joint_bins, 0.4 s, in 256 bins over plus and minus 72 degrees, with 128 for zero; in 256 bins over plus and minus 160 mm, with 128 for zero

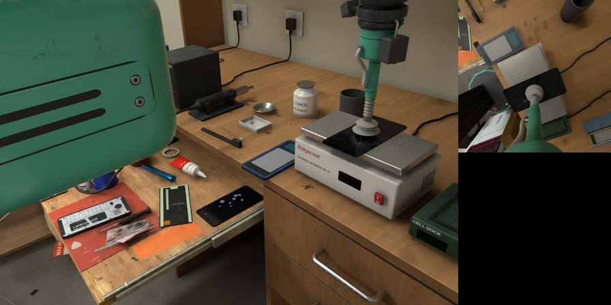R joints -7 58 9 76 0 37 -63, 569 69 226, 0 0 -100, 94 -33 0, 40. Torso joints 856. Camera 50 -249 527, 50 70 -50, 79 -61 -7

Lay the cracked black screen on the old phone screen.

128 131 128 126 128 127 128 0 128
